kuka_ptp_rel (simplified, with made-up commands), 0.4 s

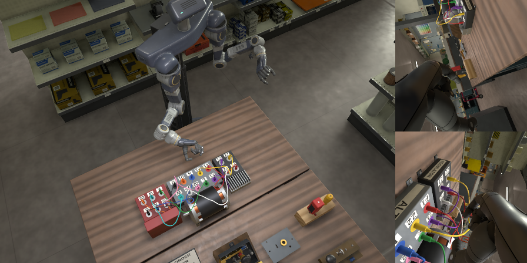R joints 91 0 -27 112 64 -90 -137, 394 -406 153, 78 -37 -50, 43 91 0, 26, tips 16 18 108, 16 76 110, 7 43 75, -10 40 66, -22 39 59. L joints 89 15 -56 119 72 -86 -118, 450 256 224, 87 1 -50, -1 100 0, 47, tips 15 -4 123, 15 -89 124, 6 -44 75, -10 -41 66, -21 -39 59. Torso joints 670. Base. Camera 915 -952 1587, -36 40 -84, 79 61 -5

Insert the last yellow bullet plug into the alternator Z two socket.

R: PTP_REL {A1 -0.53, A2 -6.24, A3 8.26, A4 16.27, A5 2.76, A6 -11.41, A7 6.39}
R: GRIP(46.1)
R: SET_thumb({thumb_x 0.8, thumb_y -6.5, thumb_z 9.6})
R: SET_index({index_x 0.2, index_y 4.8, index_z 7.0})
L: PTP_REL {A1 -0.05, A2 0.06, A3 0.00, A4 0.02, A5 0.00, A6 0.04, A7 0.09}
